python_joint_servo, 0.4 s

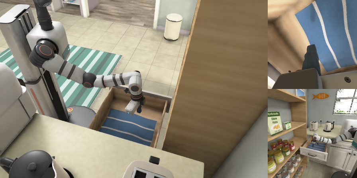R joints 51 0 55 -1 -98 24, 579 -226 807, 14 -2 -99, -41 -91 -4, 0. Torso joints 697. Camera 581 -949 1699, -4 71 -70, 100 8 3
arm.servo_j([0.881, -0.006, 0.967, -0.022, -1.710, 0.421])
arm.gripper.move(0.000)
torso.move(0.697)

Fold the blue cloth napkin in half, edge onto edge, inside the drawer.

arm.servo_j([0.810, 0.169, 0.952, 0.118, -1.689, 0.136])
